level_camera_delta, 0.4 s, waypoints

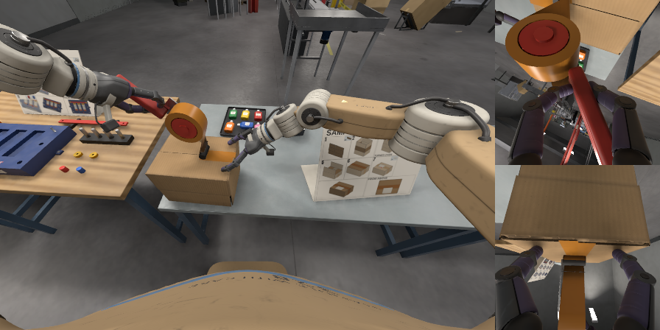R -66 426 377, -75 65 8, -10 0 -99, 104, tips 0 -60 146, 0 61 146. L -252 260 405, 35 70 62, -91 42 4, 16, tips 0 20 148, 0 -13 143. Base. Head 0 52. Camera 637, 0 79 61, 100 0 0

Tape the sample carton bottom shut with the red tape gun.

R502509499500500498497t500501500i500497501 L493504501500500503485t500466481i500535480 B500500500 E499500
